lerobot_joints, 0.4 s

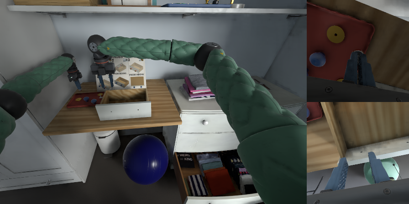R joints 100 20 -90 89 -82 93 78, 813 63 213, 0 0 -100, -15 -99 0, 40. L joints 87 19 -80 33 81 -92 -80, 1100 309 82, 0 0 -100, 100 -5 0, 4. Torso joints 605. Base. Camera 152 -22 534, 78 -22 -58, -27 -96 0
{"right_j1.pos": 99.9, "right_j2.pos": 19.7, "right_j3.pos": -90.3, "right_j4.pos": 88.6, "right_j5.pos": -81.6, "right_j6.pos": 92.9, "right_j7.pos": 77.8, "right_grip.pos": 36, "left_j1.pos": 87.1, "left_j2.pos": 19.3, "left_j3.pos": -80.0, "left_j4.pos": 32.9, "left_j5.pos": 81.0, "left_j6.pos": -91.9, "left_j7.pos": -79.8, "left_grip.pos": 4, "t1.pos": 605.3, "forward.pos": 0.0, "left.pos": 0.0, "turn_left.pos": 0.0}

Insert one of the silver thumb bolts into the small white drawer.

{"right_j1.pos": 99.9, "right_j2.pos": 19.7, "right_j3.pos": -90.3, "right_j4.pos": 88.6, "right_j5.pos": -81.7, "right_j6.pos": 92.8, "right_j7.pos": 77.9, "right_grip.pos": 36, "left_j1.pos": 87.2, "left_j2.pos": 20.5, "left_j3.pos": -80.4, "left_j4.pos": 35.8, "left_j5.pos": 81.3, "left_j6.pos": -92.0, "left_j7.pos": -78.4, "left_grip.pos": 0, "t1.pos": 605.8, "forward.pos": 0.0, "left.pos": 0.0, "turn_left.pos": 0.0}
